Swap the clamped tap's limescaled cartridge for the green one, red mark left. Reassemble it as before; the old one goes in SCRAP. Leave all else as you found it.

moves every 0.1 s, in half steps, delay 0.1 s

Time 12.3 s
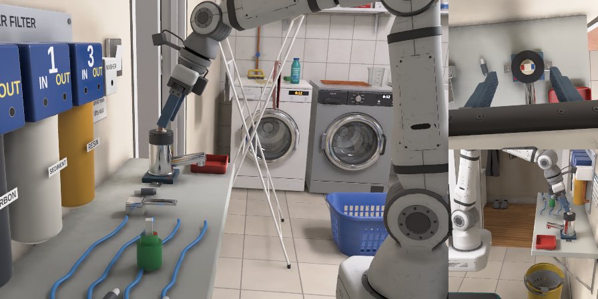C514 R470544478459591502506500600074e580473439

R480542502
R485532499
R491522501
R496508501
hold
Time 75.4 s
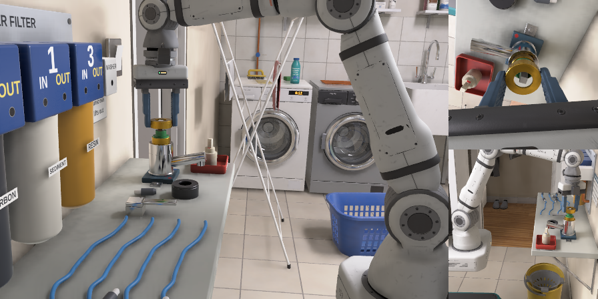C514 R468547479501600500405500468048e556480447

hold
R500498500
hold
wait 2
R500502500499498502500
R500508500
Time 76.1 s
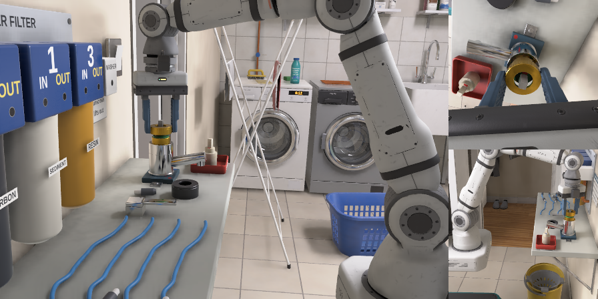C514 R468549479500600500405500468048e555480447

R500510500500500500500
R499510497
R501506496
R503504497
R504504499
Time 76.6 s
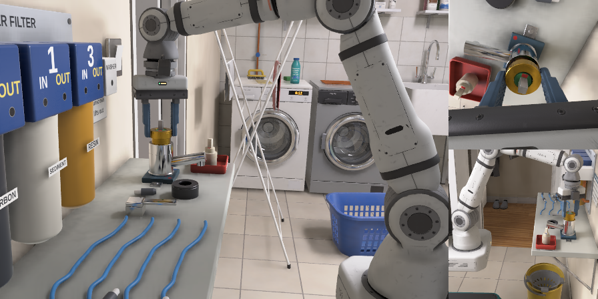C514 R468551479500600500405500468048e555480447

hold
R505504504
R503502505
R501500504
R499502504
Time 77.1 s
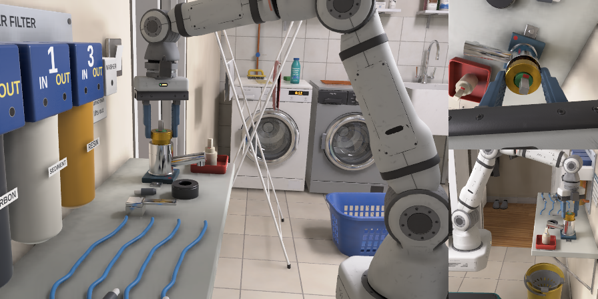C514 R468552479500600499405499468048e556480447

R497502503
R496502501
R496500501
R498502499
R499502497
R501504498
hold
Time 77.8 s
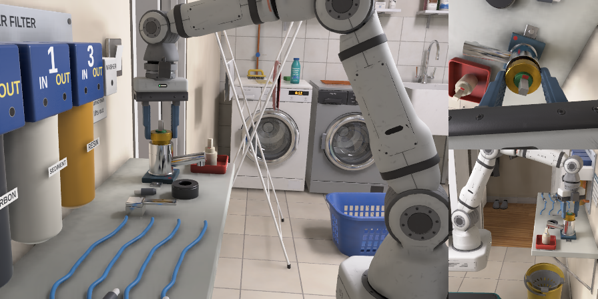C514 R468552479500600500405500468048e555481447

R500504500
hold
R500502500
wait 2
R500500500500544500500
R500502500500588500500
R500502500500606500500
R500502500500606500500
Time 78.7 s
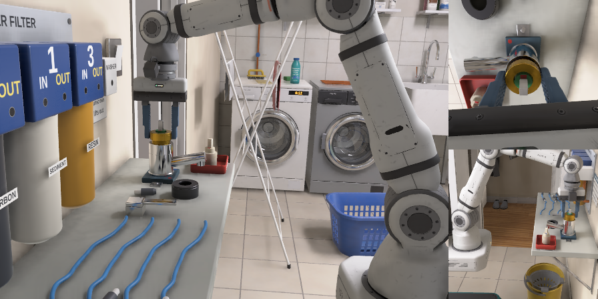C514 R468552479500600500400500508048e555481447

R500502500500606500500
R500502500500606500500
R500502500500608500500
R500502500498608499500
R500502500498608499500
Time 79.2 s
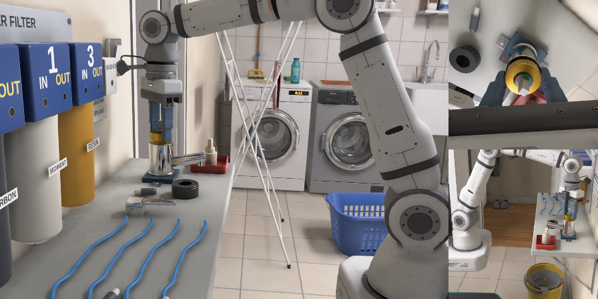C514 R468552479500600500451500587048e555480447

R500502500498608499500
R500502500498606499500
R499502502498606499500
R499504502498608499500
R499504502498608499500
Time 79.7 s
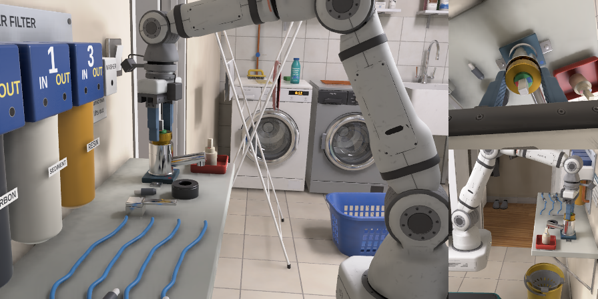C514 R468553479500600501546500589048e555481447

R499504502498608499500
R499504502498608499500
R499504502500608500500
R499504502500606500500
R499504502500606500500
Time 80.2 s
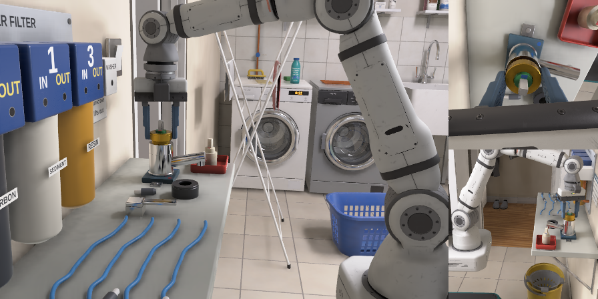C514 R468553479500600500599500511048e555481447

R499504502500600500500
R499504502500564500500
R499504502500524500500
hold
hold
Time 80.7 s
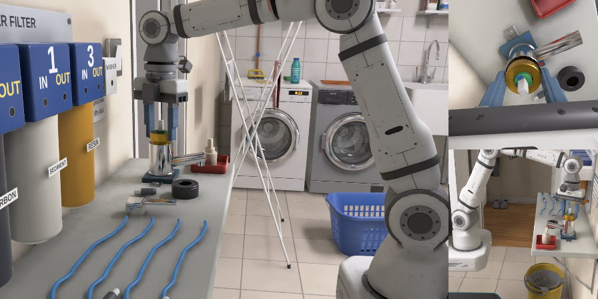C514 R468553479500600500589500454048e555481447

R500502500500500500510
R500500500500492500509
R500500500500456500500
R500500500500416500500
R500500500500396500500
R500498500499392502500
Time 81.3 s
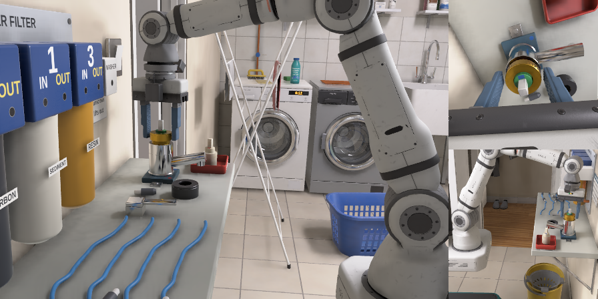C514 R468553479500600500599500484057e555481447

R500498500499392502500
R500498500500394500500
R500500500500394500500
R500500500500392500500
R502500501502392501500
